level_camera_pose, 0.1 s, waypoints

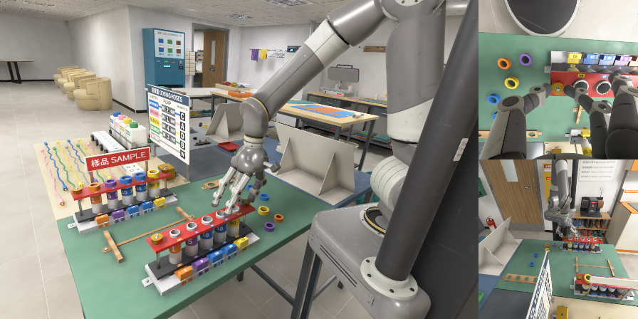R 55 403 691, -3 100 -2, -75 -4 -66, 20, tips 0 -23 176, 30 100 174, 0 20 177, -30 99 174. Base. Camera 1347, 3 37 93, 100 -8 0
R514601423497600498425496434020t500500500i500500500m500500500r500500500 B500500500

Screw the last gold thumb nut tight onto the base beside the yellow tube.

R513601423496600500401496486005t500513496i500495502m500484494r500495502 B499500500
